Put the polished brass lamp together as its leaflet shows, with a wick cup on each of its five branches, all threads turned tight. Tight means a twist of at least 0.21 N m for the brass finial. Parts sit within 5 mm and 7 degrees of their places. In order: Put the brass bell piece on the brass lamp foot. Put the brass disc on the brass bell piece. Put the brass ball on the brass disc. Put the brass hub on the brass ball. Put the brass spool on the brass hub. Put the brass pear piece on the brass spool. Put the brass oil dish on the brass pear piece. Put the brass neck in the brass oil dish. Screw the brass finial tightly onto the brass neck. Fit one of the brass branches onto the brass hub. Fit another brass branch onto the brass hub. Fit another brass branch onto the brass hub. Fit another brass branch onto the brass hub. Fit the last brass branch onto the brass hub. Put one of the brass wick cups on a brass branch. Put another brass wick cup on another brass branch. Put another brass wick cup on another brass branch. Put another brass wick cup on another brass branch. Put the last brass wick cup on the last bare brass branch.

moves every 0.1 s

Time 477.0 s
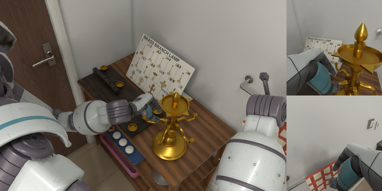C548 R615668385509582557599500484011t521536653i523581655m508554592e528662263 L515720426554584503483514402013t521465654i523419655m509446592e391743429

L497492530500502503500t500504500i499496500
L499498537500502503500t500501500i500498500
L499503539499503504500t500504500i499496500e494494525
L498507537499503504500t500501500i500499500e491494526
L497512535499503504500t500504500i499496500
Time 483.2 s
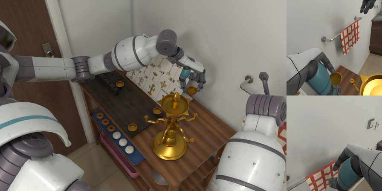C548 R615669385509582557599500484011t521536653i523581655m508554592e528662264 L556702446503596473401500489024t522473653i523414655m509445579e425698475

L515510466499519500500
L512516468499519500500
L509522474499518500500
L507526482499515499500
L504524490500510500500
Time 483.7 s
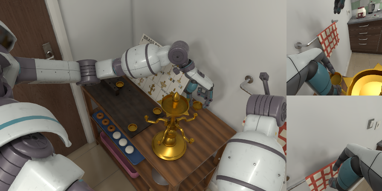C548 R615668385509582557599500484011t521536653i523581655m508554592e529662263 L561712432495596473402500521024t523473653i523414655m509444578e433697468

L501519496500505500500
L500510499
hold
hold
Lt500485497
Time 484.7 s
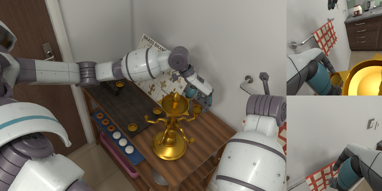C548 R615668385509582557599500484011t521536653i523581655m508554592e528662263 L562717432496597477403502524024t522473653i523413655m509444578e432698467

L500502500
L500503500
L500504500
L500505500
L500505500
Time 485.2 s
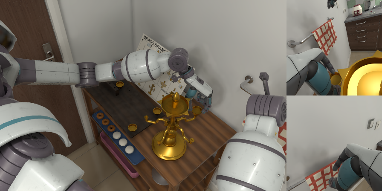C548 R615668385509582557599500484011t521536653i523581655m508554592e528662263 L562719432496597477403502524024t522473653i523413655m509444578e432699466

hold
hold
hold
hold
L500501500t501489498i501512497
Lt500496499i500504499
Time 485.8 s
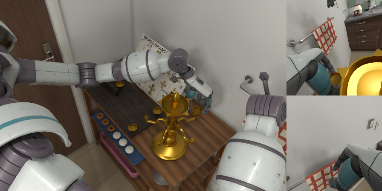C548 R615668385509582557599500484011t521536653i523581655m508554592e528662263 L562720432496597477403502524025t522474653i522413655m509444578e432700466

Lt500501500i500499500
hold
Li500499500
Lt500501500
Lt500503500i500498500
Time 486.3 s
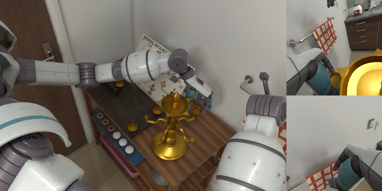C548 R615668385509582557599500484011t521536653i523581655m508554592e528662263 L562720432496597477403502524028t521476653i522411655m509444578e432700466

Lt500507500i499492500m500501504
Lm500501507
Lt500502500i500496499m500500507
L500498500t500499500i500500499m500500508
L500491501t500498500i500501500m500500507
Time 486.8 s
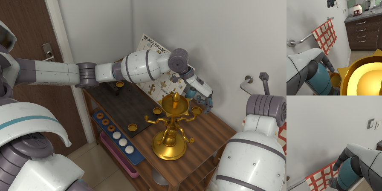C548 R615668385509582557599500484011t521536653i523581655m508554592e528662263 L562719432496597477403502524035t521480653i522404654m509445588e432700466

L500482504t500499500m500500506
L496480511501501499500m500500503
L491485520501503499500t500501500i500499500
L483497533502506500500
L479506543503509499500
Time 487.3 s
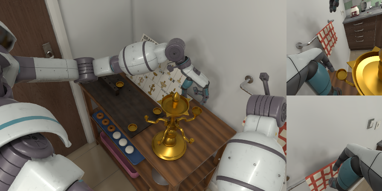C548 R615668385509582557599500484011t521536653i523581655m508554592e528662263 L557713443496598481405502530035t521480653i521404655m509445593e430696472

L478515548503511499500
L479522548503513499500t500501500i500499500
L479528543503514498500
L478534537504515498500t500502500i500499500
L474539529504515498500i500499500
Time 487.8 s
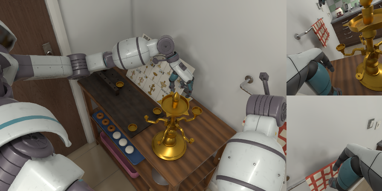C548 R615669385509582557599500484011t521536653i523581655m508554592e528662263 L544727466496599488416503554037t521482653i521403655m509445593e419698480

L470540522504515497500i500499500
L465542513504516497500t500501500i500499500
L462541506504516497500t500501500i500498500e469515507
L461539500503515497500i500499500
L464537497502514497500
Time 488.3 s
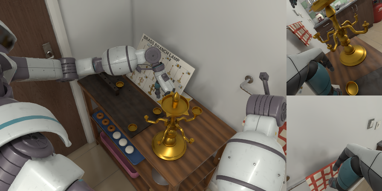C548 R615668385509582557599500484011t521536653i523581655m508554592e529662263 L525749470501600495434504575039t521483653i521401655m509445593e403706483

L474531496502511498500
L485524496501508499500
L493514498
hold
hold
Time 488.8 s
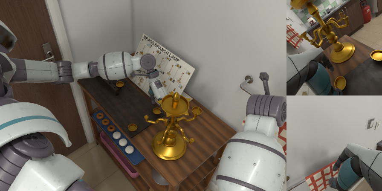C548 R615668385509582557599500484011t521536653i523581655m508554592e529662263 L519757469502600497442504581039t521483653i521401655m509445593e396710483

L500500500500500500500
L500501500
L500507501
L500514501
L500518500500499501500
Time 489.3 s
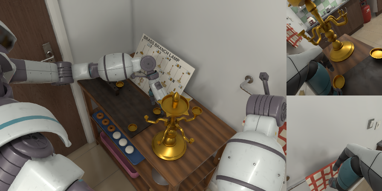C548 R615669385509582557599500484011t521536653i523581655m508554592e529662263 L519762469502600497442504581039t521483653i521401655m509445593e396711482

L501518500t500499500
L501515500i500501500
L500512500
L500506500
hold
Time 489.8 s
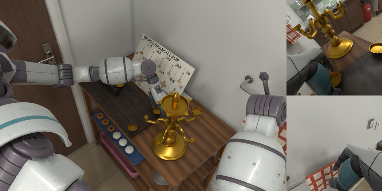C548 R615668385509582557599500484011t521536653i523581655m508554592e529662263 L519768469502600497441504581038t521482653i521402655m509445593e397713480

hold
Lt500497500i500504500
Lt500495500i500505500
Li500505500
Lt500496500i501505500
Lt500497500i501505500
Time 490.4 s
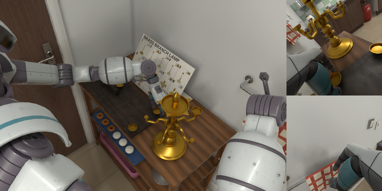C548 R615668385509582557599500484011t521536653i523581655m508554592e529662263 L519768469502600497441504581030t521477653i522408655m509445593e397713480

Lt500497500i501505500
Lt500496500i500505500
Lt500496500i500505500
Lt500498500i500503500
Lt501493499i501508498m500500498
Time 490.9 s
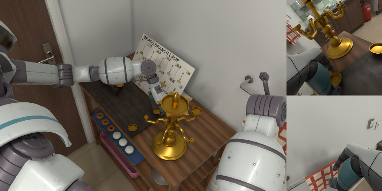C548 R615668385509582557599500484011t521536653i523581655m508554592e529662263 L519768469502600497441504581026t521475653i522412655m509445592e397713480

Lt501488498i502513497m500501496
Lt501486497i502513497
L500497500t501485497i502514497m500500496
L500490500m500500496
L502483500m500500496
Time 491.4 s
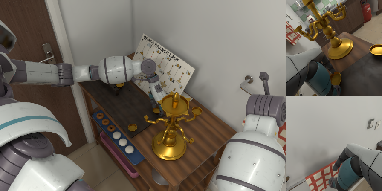C548 R615668385509582557599500484011t521536653i523581655m508554592e529662263 L519765469502600497441504581023t522473653i523414655m509446586e397712480

L506478501500498500500m500500496
L514472501500496500500
L524465500500494500500m500500496
L533461499500492500500
L537460497500491500500
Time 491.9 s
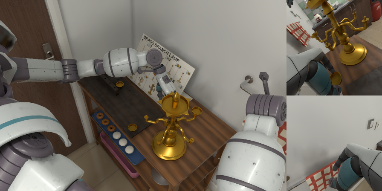C548 R615668385509582557599500484011t521536653i523581655m508554592e529662263 L531748470502600497433504574023t521473653i523414655m509446580e404707482

L538460495501490500500m500499498
L538461493501490499500
L539462490501489499500
L539463487500488499500e530480494
L539464485501488499500
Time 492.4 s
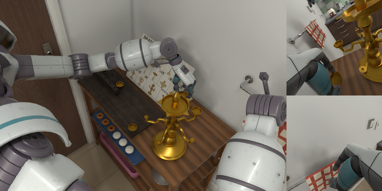C548 R615668385509582557599500484011t521536653i523581655m508554592e529662264 L552727465502600498420503560024t521473653i523414655m509445579e421697479

L538465482501488499500
L537466477501487499500
L535466474501486499500
L533466471501486499500
L530468467501486499500
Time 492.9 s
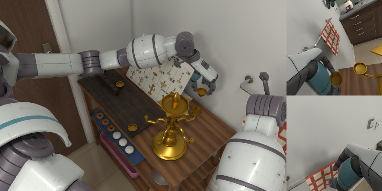C548 R615668385509582557599500484011t521536653i523581655m508554592e528662264 L571709452503600499408503538024t521473653i523414655m509445579e438686472

L525470462501485499500
L520471458501484499500
L513473454501484499500e518485489
L505475450501484499500e514481497
L494480450501484500500e510479502
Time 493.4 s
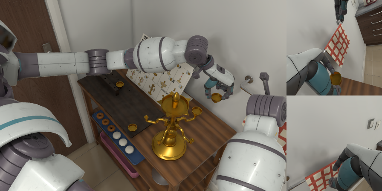C548 R615669385509582557599500484011t521536653i523581655m508554592e529662263 L579695428503600501401503510024t521473653i523414655m509445579e448678465

L485486450501485500500e507480504
L477491452500485500500e504485504
L470498455500484500500e502496499
L465507460500484500500e500497501
L462516465500484501500e499503500
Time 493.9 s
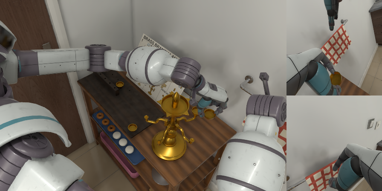C548 R615668385509582557599500484011t521536653i523581655m508554592e528662263 L565693404503600504402504481024t521473653i523414655m509445579e450673466

L464526473500485502500e497514496
L470537480500486502500e495525491
L480538488500488501500e494524490
L489535494500490501500e495520491
L495528498500493501500
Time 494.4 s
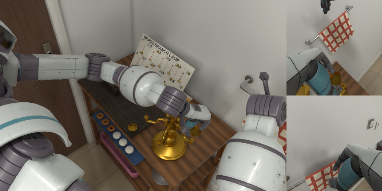C548 R615668385509582557599500484011t521536653i523581655m508554592e529662263 L553711396502600504409503459024t521473653i523414655m509445579e447683463

L498522500500496501500
L500514500
L500507500
hold
hold
hold
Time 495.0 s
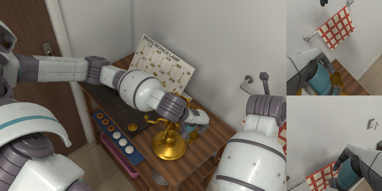C548 R615668385509582557599500484011t521536653i523581655m508554592e529662263 L552716396501600504410502457024t521473653i523414655m509445579e446686461

L500500501499500500500
L500502502497500499500
L500503503497500498500
L500504502
L500503501
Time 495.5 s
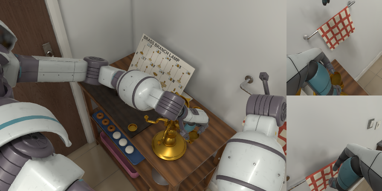C548 R615668385509582557599500484011t521536653i523581655m508554592e529662263 L553717397503600501410503457024t521473653i523414655m509445579e444688462

L500503499
L500503499
L500504500
L500505501
L499504500
